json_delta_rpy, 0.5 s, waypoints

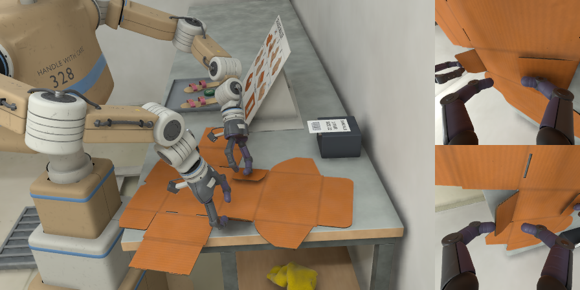R 508 -146 50, 33 29 -90, -9 96 27, 41, tips 0 -28 129, 0 30 131. L 502 35 37, 25 -67 -70, 24 74 -62, 44, tips 0 30 131, 0 -30 131. Base. Camera 761 -977 726, -26 83 -49, 96 25 -8

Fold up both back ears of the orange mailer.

{"right": {"position": {"x": 1.7, "y": -23.3, "z": -29.2}, "rotation": {"roll": 0.2, "pitch": 0.1, "yaw": 0.0}, "grip": 0.35, "thumb": {"thumb_x": 0.0, "thumb_y": -1.6, "thumb_z": 0.8}, "index": {"index_x": 0.0, "index_y": -0.1, "index_z": -0.2}}, "left": {"position": {"x": -0.8, "y": -2.0, "z": -4.8}, "rotation": {"roll": -1.2, "pitch": 0.2, "yaw": -0.5}, "grip": 0.36, "thumb": {"thumb_x": 0.0, "thumb_y": 2.0, "thumb_z": 1.2}, "index": {"index_x": 0.0, "index_y": 0.1, "index_z": 0.4}}}
